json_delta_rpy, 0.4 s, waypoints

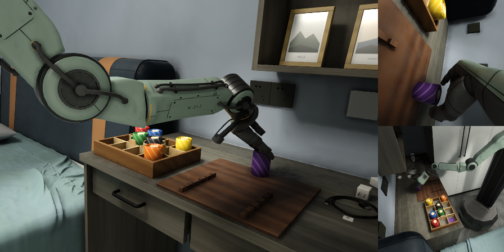R 728 -458 85, 36 -63 -68, 87 50 -1, 43, tips 20 13 149, 19 100 150, 8 52 90, -13 48 79. Camera -85 -465 311, 94 27 -21, 29 -96 6

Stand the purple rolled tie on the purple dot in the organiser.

{"arm": {"position": {"x": -0.8, "y": 0.3, "z": -12.3}, "rotation": {"roll": 0.0, "pitch": -0.1, "yaw": 0.0}, "grip": 0.30, "thumb": {"thumb_x": 0.1, "thumb_y": 6.8, "thumb_z": 0.0}, "index": {"index_x": 0.5, "index_y": -6.0, "index_z": 0.0}, "middle": {"middle_x": 0.0, "middle_y": 0.0, "middle_z": -0.3}, "ring": {"ring_x": 0.0, "ring_y": -0.1, "ring_z": 0.0}}}
